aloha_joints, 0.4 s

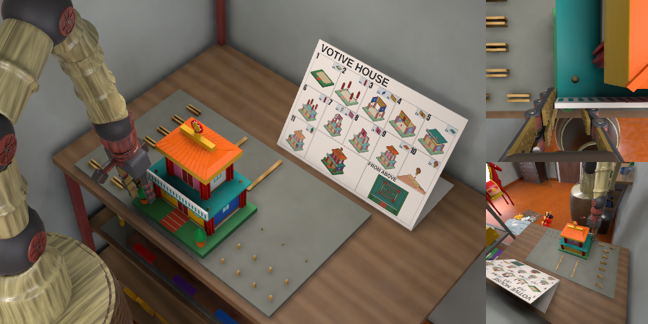R joints -19 3 57 104 -28 7 49, 443 126 66, 18 0 -98, -3 -100 -1, 36. Torso joints 257. Base. Camera -306 -777 1461, 52 41 -75, 62 -78 0
[-0.330, 0.054, 0.999, 1.811, -0.495, 0.118, 0.850, 0.27, 0.257, 0.000, 0.000, 0.000]

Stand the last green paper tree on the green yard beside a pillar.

[-0.331, 0.046, 0.983, 1.831, -0.486, 0.120, 0.842, 0.28, 0.257, 0.000, 0.000, 0.000]
